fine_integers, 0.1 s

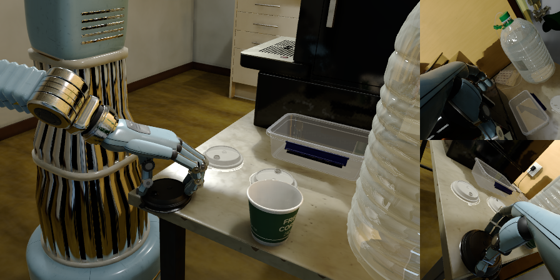R 506 -264 26, 0 1 -100, 66 75 1, 69, tips 16 44 128, 25 129 127, 6 129 127, -11 124 122, -28 127 106. L 485 49 450, 0 0 -100, -100 0 0, 108, tips 16 -23 126, 25 -155 127, 6 -155 127, -11 -156 122, -28 -156 103. Camera 880 -751 410, -46 78 -43, 85 52 4
50627,-26424,2593,11149,29367,132,6853,1629,4443,12762,2493,12947,12727,636,12945,12719,-1121,12403,12229,-2754,12680,10609,48540,4888,45036,-22201,22218,9,10800,1615,-2289,12636,2485,-15520,12734,648,-15516,12728,-1136,-15588,12243,-2797,-15574,10310

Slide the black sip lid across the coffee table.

50636,-26423,2912,11129,29370,141,6570,1631,4567,12764,2481,12774,12737,639,12777,12713,-1125,12382,12228,-2749,12701,10613,48539,4888,45045,-22197,22218,6,10800,1615,-2289,12636,2486,-15521,12733,648,-15516,12728,-1136,-15588,12243,-2796,-15574,10310
